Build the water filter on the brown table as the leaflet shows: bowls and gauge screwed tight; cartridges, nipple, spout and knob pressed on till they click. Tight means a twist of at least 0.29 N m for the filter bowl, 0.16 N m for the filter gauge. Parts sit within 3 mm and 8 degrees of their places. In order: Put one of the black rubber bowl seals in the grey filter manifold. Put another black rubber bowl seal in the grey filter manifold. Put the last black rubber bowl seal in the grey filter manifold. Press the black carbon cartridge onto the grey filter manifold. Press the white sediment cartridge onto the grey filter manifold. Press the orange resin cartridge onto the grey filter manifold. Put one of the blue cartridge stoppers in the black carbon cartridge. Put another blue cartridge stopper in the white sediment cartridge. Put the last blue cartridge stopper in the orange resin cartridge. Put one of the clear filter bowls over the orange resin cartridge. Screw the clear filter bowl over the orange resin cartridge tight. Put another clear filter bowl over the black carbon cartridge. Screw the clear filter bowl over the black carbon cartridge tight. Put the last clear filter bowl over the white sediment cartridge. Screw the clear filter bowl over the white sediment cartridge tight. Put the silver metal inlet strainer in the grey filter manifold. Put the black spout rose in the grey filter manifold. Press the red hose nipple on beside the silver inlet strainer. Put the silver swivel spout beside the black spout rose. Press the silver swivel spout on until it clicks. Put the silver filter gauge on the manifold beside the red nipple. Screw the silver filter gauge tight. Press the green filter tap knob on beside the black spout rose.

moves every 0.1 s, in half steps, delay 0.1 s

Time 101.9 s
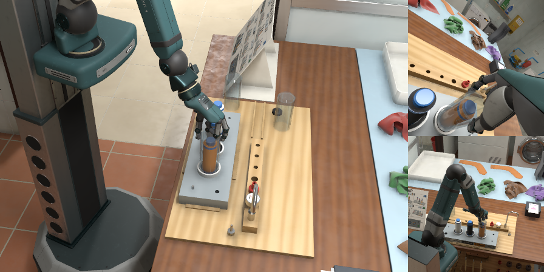C542 R509733505500600500583500444028t500519625i530578626m506545569e450602541

Rt517516496i489484497
Rt515518496i491483497
Rt512519496i494482498
Rt504499499i495501500
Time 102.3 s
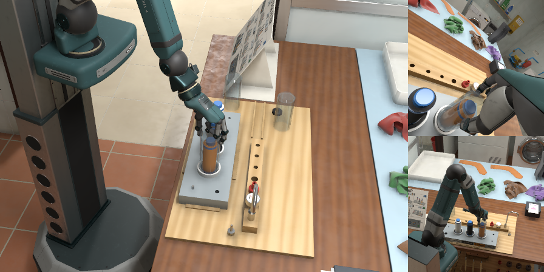C542 R509733505500600500583500444033t515515625i516582625m506545569e450602541

Rt501496499i497504500
Rt499495500i499504500
Rt493497500i506502500
Rt484501500i516499500
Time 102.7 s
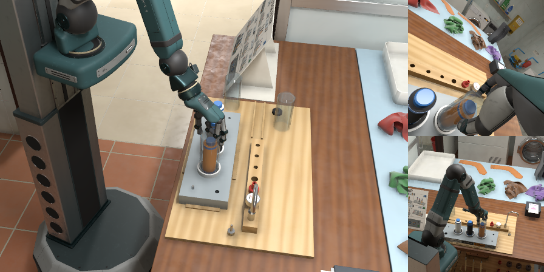C542 R508733505500600500583500444039t517512624i512586625m506545569e450602541

Rt477506500i523494500
Rt479509499i521491500
Rt490511499i510489500
Rt502516500i498486499
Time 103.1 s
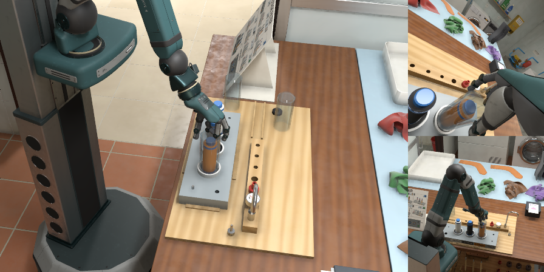C542 R508733505500600500583500444031t492517624i538580626m506545569e450602541

Rt510519501i491483498
Rt514514502i491485498
Rt514513501i491486498
Rt515512500i490486497
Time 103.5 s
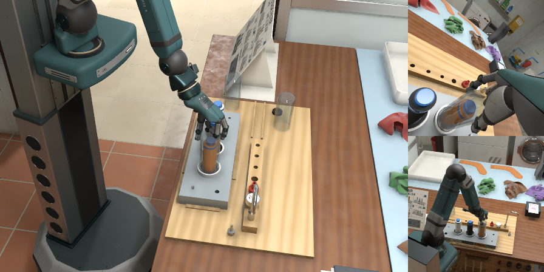C542 R508733505500600500583500444023t494522625i536576626m506545569e450602541

Rt515513499i489486497
Rt516513498i489486497
Rt517515497i489486497
Rt517516496i489485497
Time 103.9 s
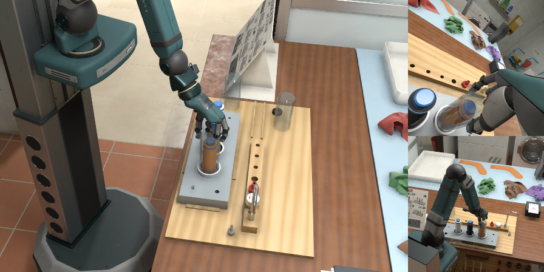C542 R509733505500600500583500444029t503518625i528579626m506545569e450602541

Rt515517496i489483497
Rt513518496
Rt505500500i494500500
Rt502497499i498503500
